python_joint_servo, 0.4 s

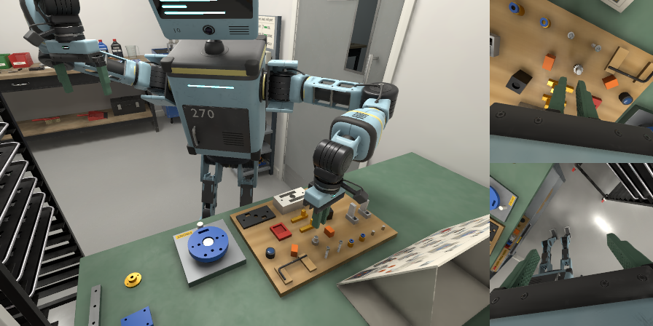R joints 138 47 -84 98 118 -115 58, 410 -257 410, 0 0 -100, 0 -100 0, 110. L joints 113 66 -106 101 -89 79 -98, 463 398 90, 1 -1 -100, 74 -67 1, 17. Torso joints 480. Base. Camera 1008 296 603, -83 -16 -53, -19 98 0
right.servo_j([2.408, 0.821, -1.460, 1.707, 2.052, -2.006, 1.016])
right.gripper.move(0.110)
left.servo_j([1.965, 1.156, -1.844, 1.761, -1.556, 1.386, -1.707])
left.gripper.move(0.017)
torso.move(0.480)
base.move(0.000, 0.000, 0.000)

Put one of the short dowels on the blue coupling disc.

right.servo_j([2.406, 0.821, -1.462, 1.707, 2.051, -2.005, 1.016])
left.servo_j([1.937, 1.342, -1.820, 1.682, -1.572, 1.401, -1.902])
